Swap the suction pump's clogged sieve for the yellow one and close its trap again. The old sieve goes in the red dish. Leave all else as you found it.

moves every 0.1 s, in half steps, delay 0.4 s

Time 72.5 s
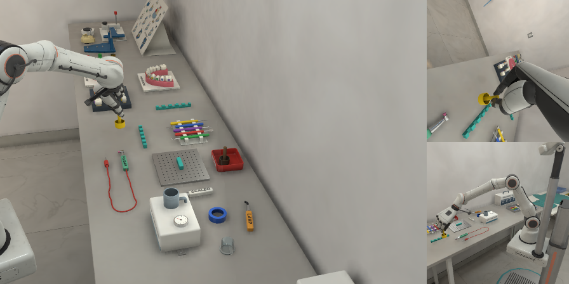C532 R421721662533590529440496580000t521552676i523580679m509562592r486558581l469559574e371622539

R547488405498518500500
R545486405498518500500
R545486405498518500500
R547486403496518500500
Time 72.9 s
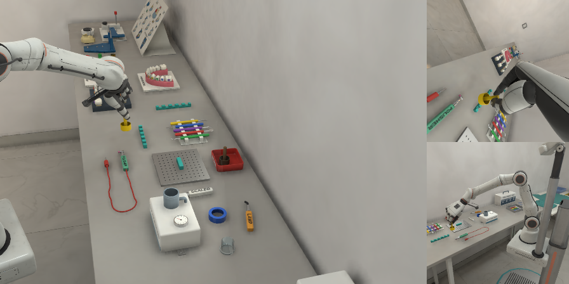C532 R431715642536590525451495587000t521552676i523580679m509563590r486560580l469559573e366616525

R547488403496518500500
R547486405498518500500
R547486405498518498500
R547486403496518498500
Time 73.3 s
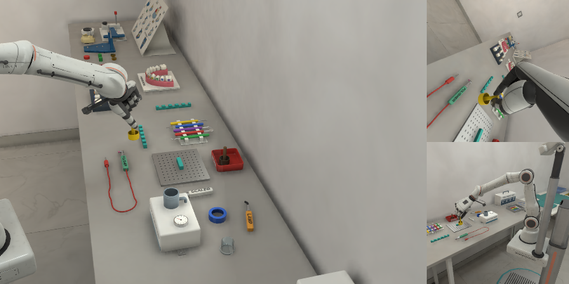C532 R441712621538590520463495593000t521552676i523580679m509563590r486560580l469559573e361613515

R545488405496516500500
R547486405498516500500
R547486405498518500500
R545488405496518500500
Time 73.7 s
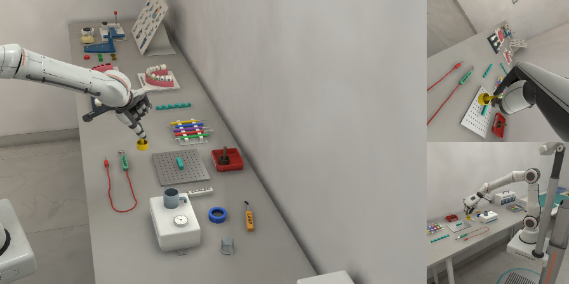C532 R451709600541590514476495597000t521552676i523580679m509563590r486560580l469559573e356611508

R547488405496518500500
R547486407498518500500
R547486407498518498500
R546488411498518498500
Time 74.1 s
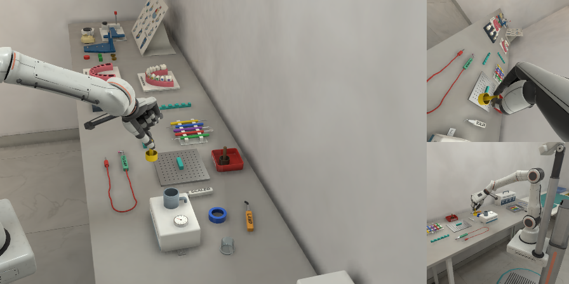C532 R461706579542590509488495599000t521552676i523580679m509563590r486560580l469559573e353611505

R542488416498516500500
R534500432496514500500
R524520454496510500500
R514528475498508500500
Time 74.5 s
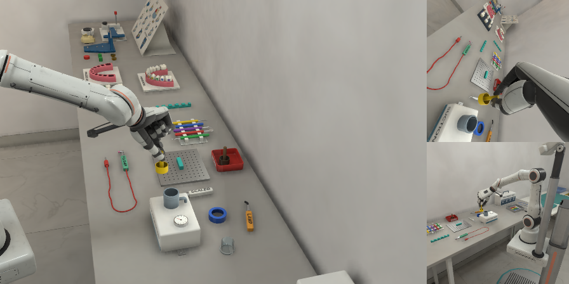C532 R472703559543590504501495600000t521552676i523580679m509563590r486560580l469559573e352611503

R505522489
R500512498498502498500
R500506500
R500502500
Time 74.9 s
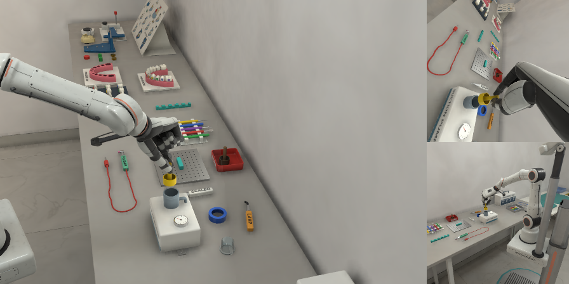C532 R477706548542591500509496599000t521553676i523580679m509563590r486560580l469559573e355611503

hold
R498500498
hold
hold
